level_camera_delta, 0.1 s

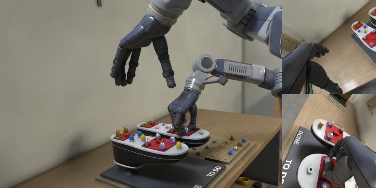R 123 330 923, 0 100 0, -80 0 -60, 5, tips 18 33 107, 18 59 108, 7 45 63, -10 43 56, -22 42 51. L 8 101 619, 0 100 0, 77 0 -64, 96, tips 15 12 123, 21 -106 124, 4 -106 125, -13 -107 122, -28 -104 102. Base. Camera 482, -1 20 98, 100 6 0

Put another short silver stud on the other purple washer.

R500502500500524500495t500507497i502492495m500500500r500500500l500500500 L500500500
